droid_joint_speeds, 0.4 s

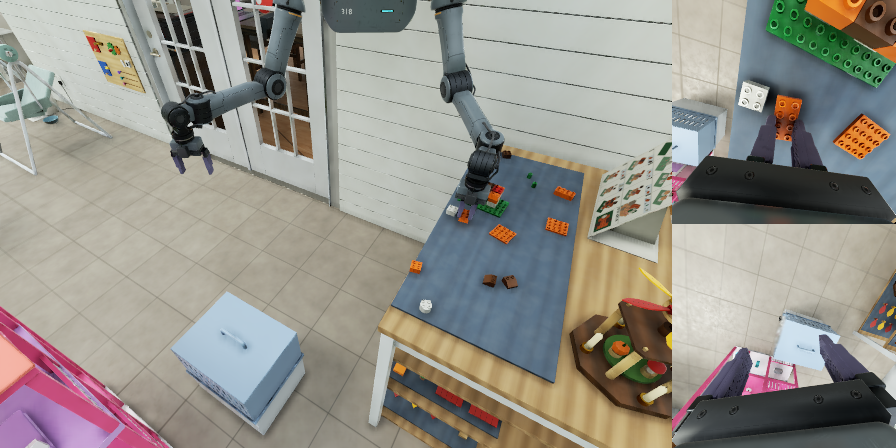R joints 16 15 41 74 2 -96 -45, 415 -602 1007, 0 0 -100, 0 100 0, 94. L joints 18 11 9 61 -39 -78 4, 506 352 906, 0 0 -100, 38 93 0, 24. Torso joints 671. Base. Camera 1385 -20 1698, -71 -6 -70, -6 100 -2

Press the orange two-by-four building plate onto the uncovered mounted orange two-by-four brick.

[0.00, 0.00, 0.00, 0.00, 0.00, 0.00, 0.00, 0.00, -0.14, -0.22, 0.36, 0.50, 0.07, -0.42, 0.36, 0.99, 0.000, 0.000, 0.000, 0.000]
